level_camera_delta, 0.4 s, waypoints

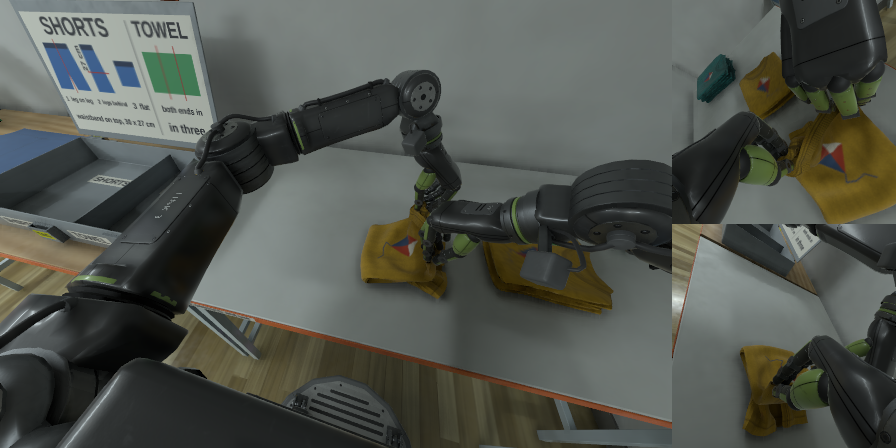R 172 329 230, -5 100 5, -68 -7 73, 0, tips 14 38 125, 21 51 126, 7 53 127, -13 49 122, -28 49 109. L 187 330 356, -15 99 4, -95 -16 28, 0, tips 14 -41 124, 18 -57 125, 3 -55 126, -12 -49 122, -27 -51 109. Base. Camera 460, 0 73 68, 100 0 0

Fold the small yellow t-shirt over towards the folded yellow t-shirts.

R520523494502504501500t506538481i498479490m498486493r500499499l500500500 L517518496501500505499t505467483i502518492m501510495r500500500l500500500 B500500500
